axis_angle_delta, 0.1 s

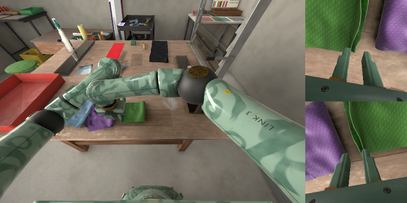R 456 176 52, 13 3 -99, 0 -100 -3, 22. L 566 177 51, 1 1 -100, 0 100 1, 22. Base. Head 0 50. Camera 182 0 498, 64 0 -77, 0 -100 0

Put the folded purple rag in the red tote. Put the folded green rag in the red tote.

right position: -0.1 0.1 1.2; rotation: 1.00 0.00 0.03 0.9
left position: 0.1 0.1 1.3; rotation: 1.00 0.03 0.06 0.5
